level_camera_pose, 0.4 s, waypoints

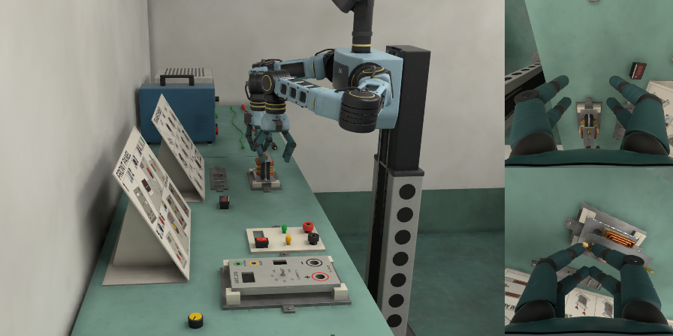R 25 523 1825, 0 100 1, 47 0 -88, 8, tips 19 -13 131, 19 11 130, -19 6 127, -19 -6 128. L 69 473 1557, 0 100 0, -100 0 -9, 55, tips 19 36 131, 19 -35 131, -19 -35 131, -19 36 131. Base. Camera 635, 0 31 95, 100 -1 0
R506631706500600501547500412008t500500500i500500500m500500500r500500500 L517618639500600500400500491055t500500500i500500500m500500500r500500500 B500500500

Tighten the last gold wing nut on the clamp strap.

R506631706500600501536501407016i500509503m500491496r500509496 L517618639500600500400500491056r500501500
